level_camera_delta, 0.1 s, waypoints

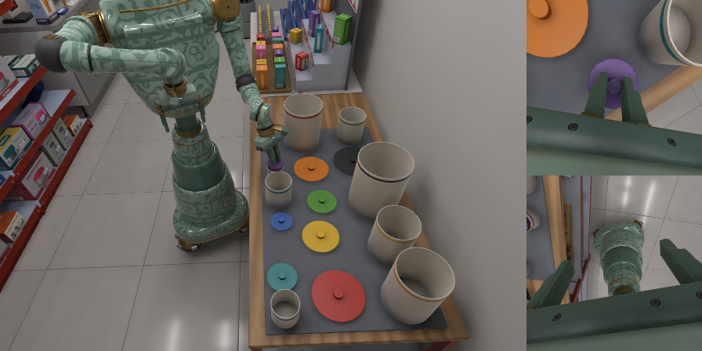R -280 635 849, 0 100 0, -92 0 -39, 110. L 16 884 920, 25 94 -24, -71 1 -71, 18. Base. Camera 982, -3 72 69, 100 4 0

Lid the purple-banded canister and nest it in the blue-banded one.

R500501500 L499516502500499500482 B501499500
